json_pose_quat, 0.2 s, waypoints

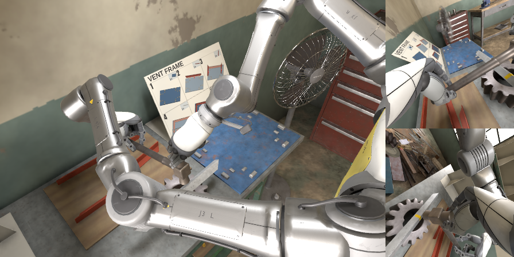R 511 163 253, 41 -3 -91, 6 100 0, 12, tips 16 32 134, 17 73 135, 7 48 72, -11 44 63. L 704 151 175, -26 2 -97, 6 100 0, 5, tips 16 -36 134, 17 -66 135, 7 -48 67, -11 -47 60. Base. Camera 177 543 834, 44 -58 -68, -79 -61 0
{"right": {"position": [0.511, 0.163, 0.253], "rotation": [0.212, 0.031, 0.977, -0.006], "gripper": 0.012, "thumb": [0.016, 0.032, 0.134], "index": [0.017, 0.073, 0.135], "middle": [0.007, 0.048, 0.072], "ring": [-0.011, 0.044, 0.063]}, "left": {"position": [0.704, 0.151, 0.175], "rotation": [0.129, -0.032, -0.991, -0.004], "gripper": 0.005, "thumb": [0.016, -0.036, 0.134], "index": [0.017, -0.066, 0.135], "middle": [0.007, -0.048, 0.067], "ring": [-0.011, -0.047, 0.060]}, "base": [0.000, 0.000, 0.000]}

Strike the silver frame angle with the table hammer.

{"right": {"position": [0.541, 0.161, 0.306], "rotation": [0.215, 0.032, 0.976, -0.007], "gripper": 0.000, "thumb": [0.019, 0.072, 0.116], "index": [0.023, 0.033, 0.117], "middle": [0.007, 0.048, 0.069], "ring": [-0.011, 0.045, 0.061]}, "left": {"position": [0.702, 0.152, 0.174], "rotation": [0.130, -0.032, -0.991, -0.005], "gripper": 0.000, "thumb": [0.019, -0.075, 0.115], "index": [0.025, -0.028, 0.114], "middle": [0.007, -0.048, 0.068], "ring": [-0.011, -0.046, 0.060]}}
